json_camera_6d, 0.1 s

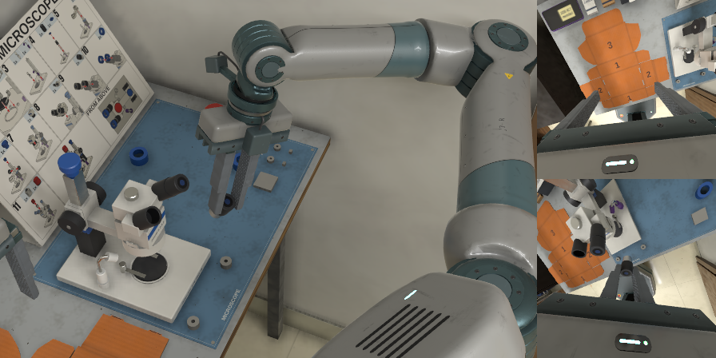R -64 34 1221, -22 77 60, 83 -18 53, 26. L -344 184 989, 0 65 76, 55 -64 54, 128. Base. Camera 1969, 0 -64 -77
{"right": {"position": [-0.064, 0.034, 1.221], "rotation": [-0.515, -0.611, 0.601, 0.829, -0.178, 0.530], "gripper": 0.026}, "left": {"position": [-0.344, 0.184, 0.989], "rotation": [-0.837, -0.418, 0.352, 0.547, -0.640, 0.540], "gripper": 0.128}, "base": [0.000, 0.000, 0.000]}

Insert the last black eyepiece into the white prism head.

{"right": {"position": [-0.088, 0.036, 1.159], "rotation": [-0.601, -0.663, 0.447, 0.732, -0.231, 0.641], "gripper": 0.000}, "left": {"position": [-0.344, 0.184, 0.989], "rotation": [-0.837, -0.418, 0.352, 0.547, -0.640, 0.540], "gripper": 0.128}, "base": [0.000, 0.000, 0.000]}
